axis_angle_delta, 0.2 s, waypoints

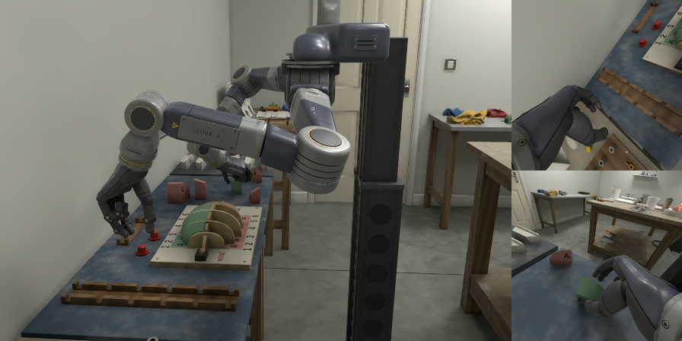R 330 -405 36, -2 -51 -86, -98 -18 13, 48, tips 15 15 124, 23 78 125, 6 78 125, -10 40 66, -21 39 60. L 413 460 202, -24 8 -97, -91 33 26, 40, tips 15 -19 125, 24 -74 126, 6 -74 126, -10 -40 66, -21 -39 60. Base. Camera 114 1268 553, 8 -96 -27, -100 -8 -1

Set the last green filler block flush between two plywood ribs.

right position: -0.1 -0.1 -2.1; rotation: -0.22 -0.12 -0.97 0.2; thumb: 0.0 0.0 0.0; index: 0.0 -0.1 0.0; middle: 0.0 0.0 0.0; ring: 0.0 0.0 0.0; little: 0.0 0.0 0.0
left position: 0.0 0.0 0.0; gripper: 3.9; thumb: 0.0 0.0 0.0; index: 0.0 0.0 0.0; middle: 0.0 0.0 0.0; ring: 0.0 0.0 0.0; little: 0.0 0.0 0.0
base: 0.0 0.0 0.0
